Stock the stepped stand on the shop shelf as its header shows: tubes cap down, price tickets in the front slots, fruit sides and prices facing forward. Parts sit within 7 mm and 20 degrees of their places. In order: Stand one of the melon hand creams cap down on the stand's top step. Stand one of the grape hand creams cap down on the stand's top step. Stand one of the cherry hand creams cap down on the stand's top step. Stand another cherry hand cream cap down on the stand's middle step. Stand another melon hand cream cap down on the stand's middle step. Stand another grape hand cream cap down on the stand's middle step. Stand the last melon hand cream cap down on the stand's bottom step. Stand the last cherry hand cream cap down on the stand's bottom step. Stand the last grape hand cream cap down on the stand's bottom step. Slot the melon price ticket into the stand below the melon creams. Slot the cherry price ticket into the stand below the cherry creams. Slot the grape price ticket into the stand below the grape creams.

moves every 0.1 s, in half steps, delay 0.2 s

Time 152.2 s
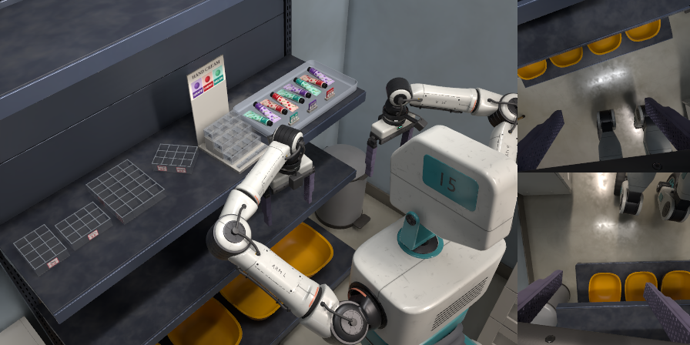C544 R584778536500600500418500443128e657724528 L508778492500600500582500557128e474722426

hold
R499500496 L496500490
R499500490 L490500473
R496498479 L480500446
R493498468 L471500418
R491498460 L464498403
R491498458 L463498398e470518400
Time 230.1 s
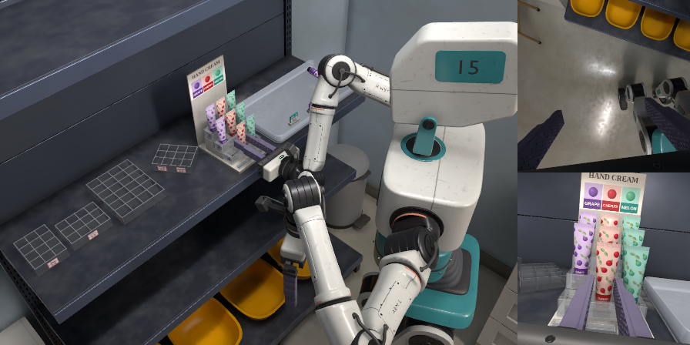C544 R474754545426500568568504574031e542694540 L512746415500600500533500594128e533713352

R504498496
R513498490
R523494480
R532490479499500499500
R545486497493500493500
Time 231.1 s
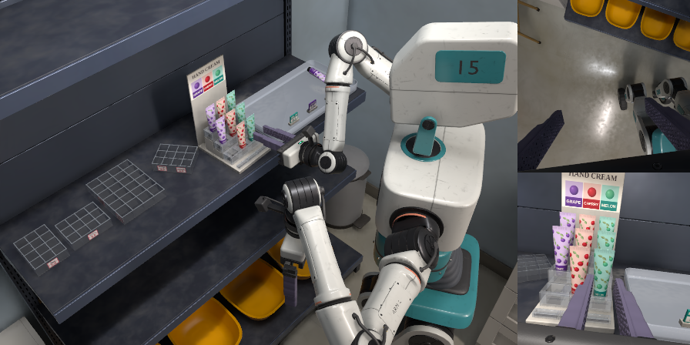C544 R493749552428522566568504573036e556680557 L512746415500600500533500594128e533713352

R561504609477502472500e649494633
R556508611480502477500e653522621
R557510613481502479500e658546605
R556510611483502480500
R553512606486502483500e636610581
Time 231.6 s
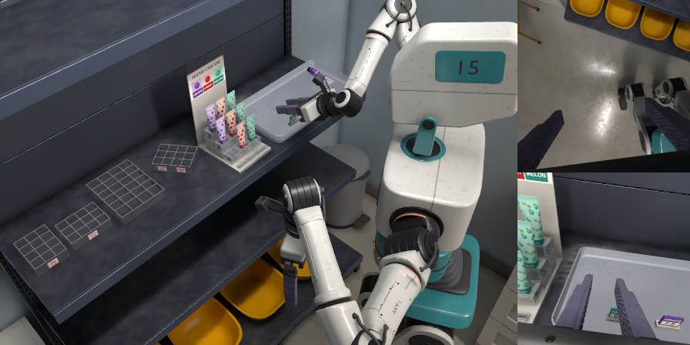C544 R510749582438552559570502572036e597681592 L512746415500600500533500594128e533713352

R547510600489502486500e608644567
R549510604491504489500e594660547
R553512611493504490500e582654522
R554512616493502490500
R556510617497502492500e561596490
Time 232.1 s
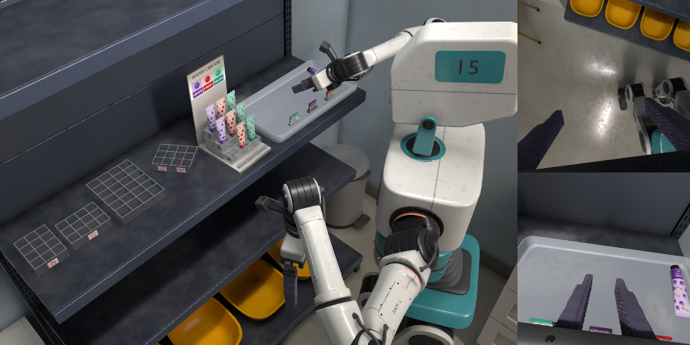C544 R524752610446566552571502571036e628719607 L512746415500600500533500594128e533713352

R554510613500504494500e551568483
R553510609500504494500e539550483
R540506585
R526502556501502499500
R514502528
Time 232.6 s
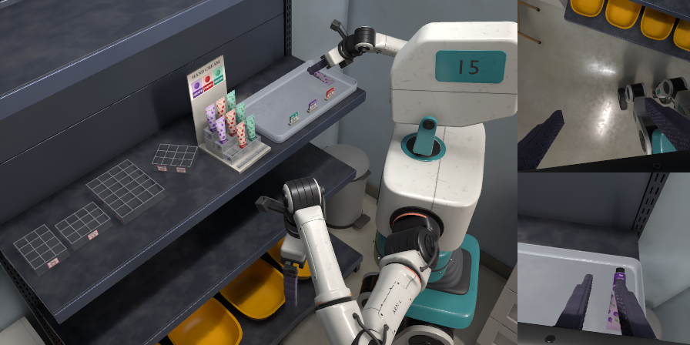C544 R538755639450570551572501570036e641738603 L512746415500600500533500594128e533713352

hold
hold
R500500500
hold
R500504500
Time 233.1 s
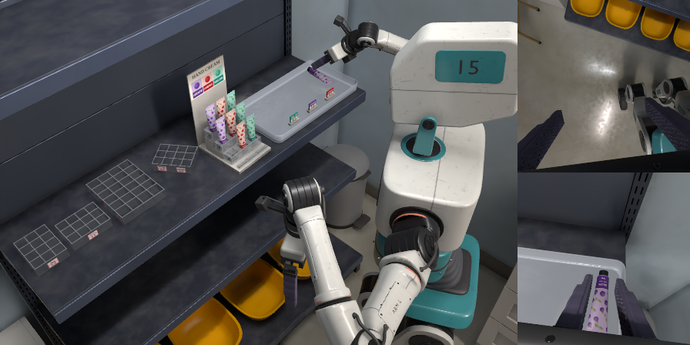C544 R540755643451570551572500569036e642739603 L512746415500600500533500594128e533713352

R500514500499500499500
R499528501
R499540501
R499542499
R499530499
R500518500500500500484
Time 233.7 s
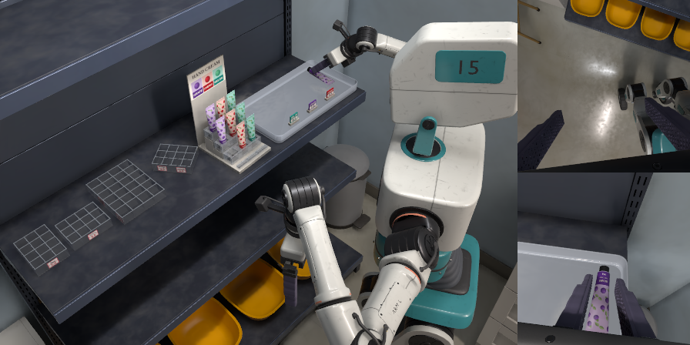C544 R540762643451571551572500569036e643740602 L512746415500600500533500594128e533713352

R500508500
hold
hold
hold
hold
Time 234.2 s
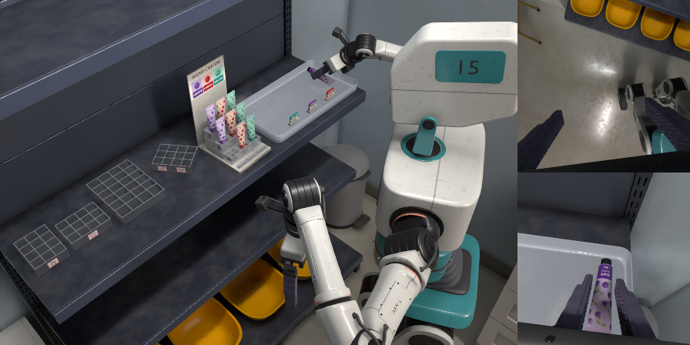C544 R540766643451571551572500569027e644741601 L512746415500600500533500594128e533713352

R500496500
R500486500
R499472496501498499490e490498504
R491460480506490491500
R480456458514478483500
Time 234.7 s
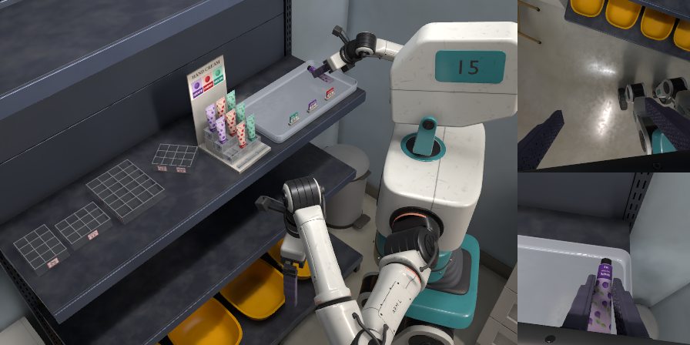C544 R540763643451571551572499570026e643740602 L512746415500600500533500594128e533713352

R467464425525460472500
R457472401535446462500
R451480387539438457500
R450482383539436454500
R450482383539436454500e418410509
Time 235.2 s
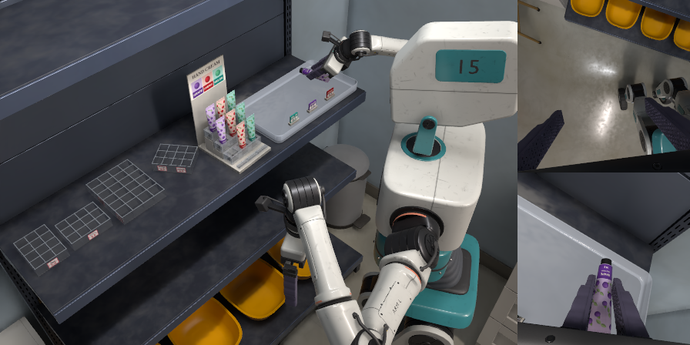C544 R530753621452572550534462586026e632726607 L512746415500600500533500594128e533713352

R448484382538434456500e411402496
R448482382539434457500e408394482
R450482383539434457500
R448482382539434457500
R448484382539434457500
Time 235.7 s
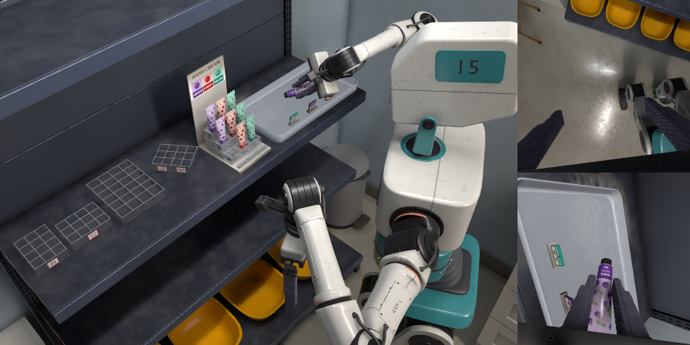C544 R516749589452573549461432562026e607699604 L512746415500600500533500594128e533713352

R448482382539432457500e402426428
R446482384538432459500e409436421
R438484389538432459500e410452417
R427492397538432459500e410470414
R415496407539432460500
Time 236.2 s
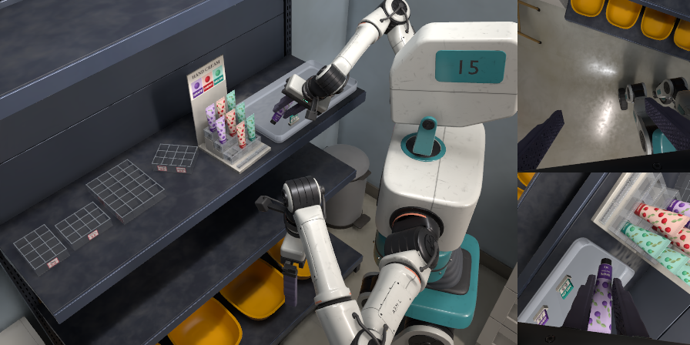C544 R501744557452575547415448496026e579680584 L512746415500600500533500594128e533713352

R406498416539432460500
R403500427537434463500
R408504443532444470500
R421508475521460481500
R439512505513478490500
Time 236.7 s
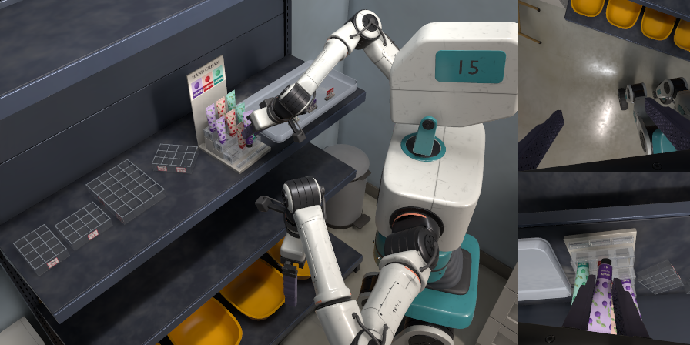C544 R477744535453576544425493434026e557681561 L512746415500600500533500594128e533713352

R462510519506490497500
R479506519
R492502511
R497500506
hold
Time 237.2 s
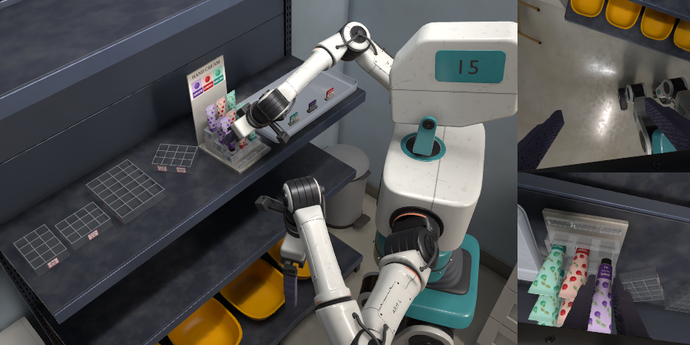C544 R467747537452576544433500426026e553684559 L512746415500600500533500594128e533713352

hold
R501508501
R503518500
R504524499
R504524496
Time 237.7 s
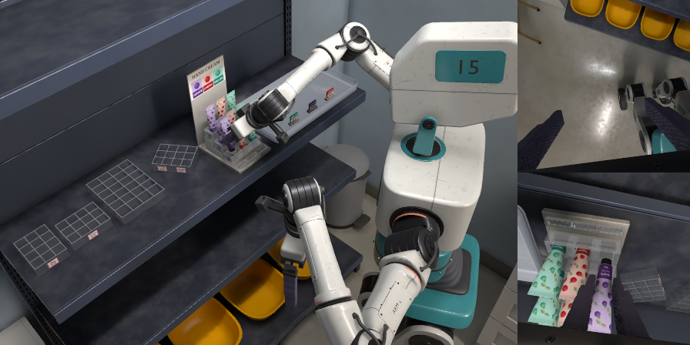C544 R467749537452576544432500426026e552685560 L512746415500600500533500594128e533713352

R501518499
R499514501503500503500
R500516500510500513500
R504518496517500520510e496490476
R506514494514500517505
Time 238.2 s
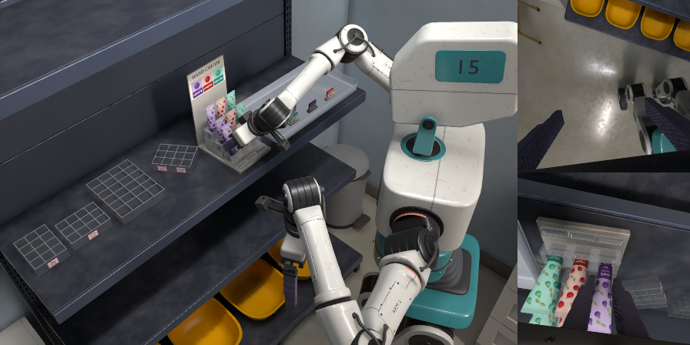C544 R468754537449573546432499426026e551686559 L512746415500600500533500594128e533713352

R504508496509500508500
hold
hold
R500500500500500500500
hold
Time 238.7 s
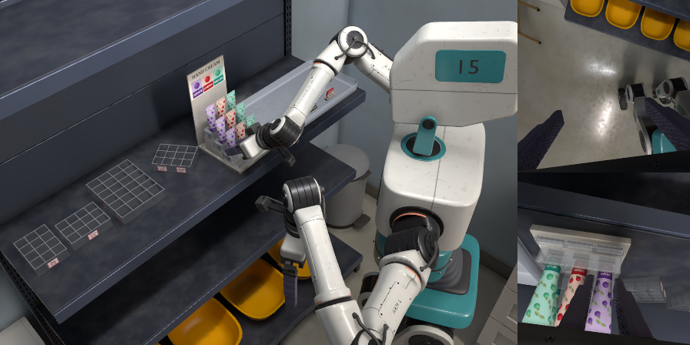C544 R469756536444564552432500426031e551685556 L512746415500600500533500594128e533713352

hold
hold
R506498494
R511496489
R521494481
R532492479496504501500
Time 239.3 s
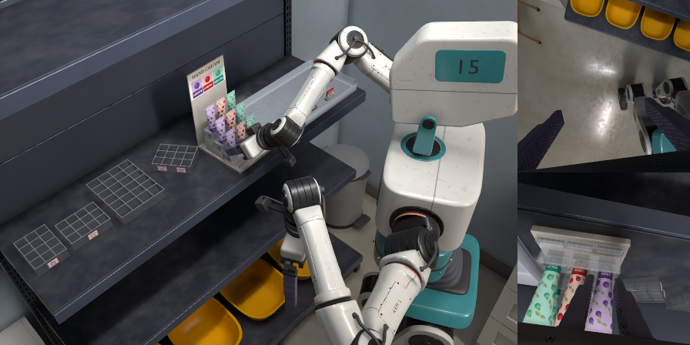C544 R470755535443564552432500426031e551685555 L512746415500600500533500594128e533713352

R548492494482514502500
R561494518466526503487
R575496549448546505500
R588498570434562502500
R592500583431572499500e587518617
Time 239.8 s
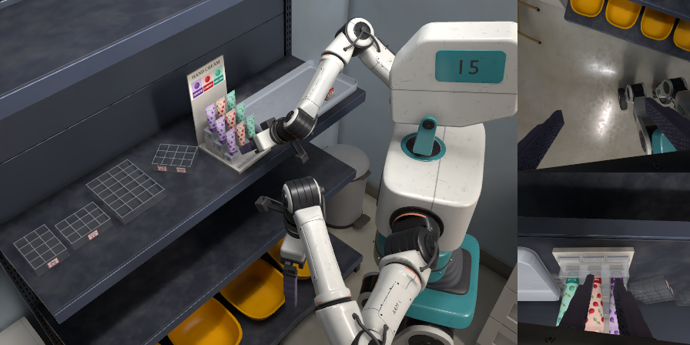C544 R484754537451575545419481444023e558682566 L512746415500600500533500594128e533713352

R590502589433578493500e591526604
R581504594439582488500
R570508600445586485500
R560512604453586479500
R553512600462580476500
